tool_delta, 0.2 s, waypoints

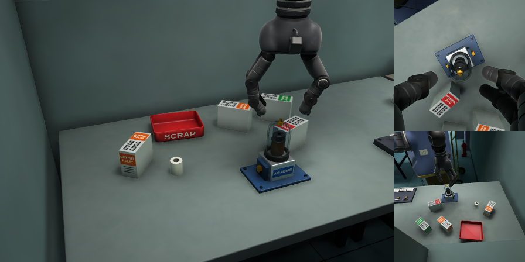R 172 302 656, 1 100 0, -99 1 17, 65, tips 0 -45 177, 15 43 178, -15 43 178. Camera 482, -1 48 88, 100 1 0

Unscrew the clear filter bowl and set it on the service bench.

R499500536500500503501t500500500i500500500m500500500
